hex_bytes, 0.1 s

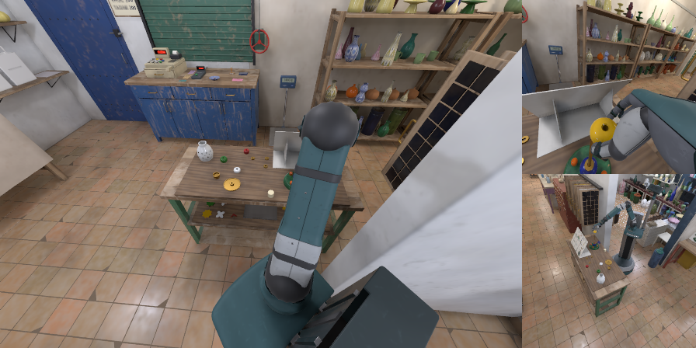R 241 549 715, -30 86 40, 80 0 60, 31, tips 15 14 124, 15 75 125, 6 45 63. Base. Head -37 46. Camera 854, 0 72 69, 100 0 0

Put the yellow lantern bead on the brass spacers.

82380383B800800800D58800800800800800800800800800800800800800800
